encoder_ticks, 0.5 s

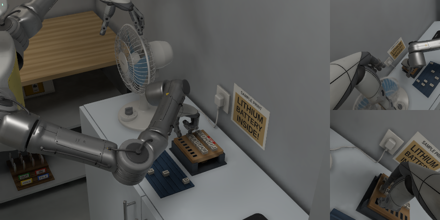R joints 65 25 -54 85 -140 75 -133, 669 56 884, 1 0 -100, 95 31 1, 13, tips 15 29 134, 16 72 135, 7 46 77, -11 43 70. L joints 103 69 -52 119 -89 101 -107, 464 144 1248, 0 0 -100, -100 0 0, 104, tips 9 10 133, 25 -112 135, 6 -113 135, -11 -113 131. Torso joints 698. Base. Camera 355 -1420 1990, 13 82 -56, 99 -16 1
2786,2333,1435,3010,454,2896,535,13,15,29,134,16,72,135,7,46,77,-11,43,70,3216,2828,1460,3397,1031,3195,833,104,9,10,133,25,-112,135,6,-113,135,-11,-113,131,698,0,0,2048

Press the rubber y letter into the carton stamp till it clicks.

2778,2328,1427,2997,451,2885,531,14,15,30,134,16,73,135,7,47,80,-11,44,71,3214,2827,1459,3393,1029,3193,829,104,9,10,133,25,-112,135,6,-113,135,-11,-113,131,697,0,0,2048
